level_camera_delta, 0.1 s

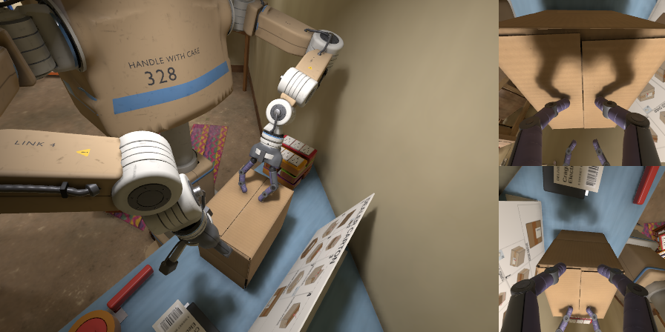R -55 487 242, 15 96 24, -85 0 52, 48, tips 0 -33 146, 0 32 147. L 46 507 408, -24 88 -41, 85 -1 -52, 38, tips 0 28 146, 0 -26 146. Base. Camera 741, 5 70 71, 100 -7 0

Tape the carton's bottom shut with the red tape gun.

R457518478493500505499t500500500i500500500 L499505501501500500516t500505501i500489502 B500500500
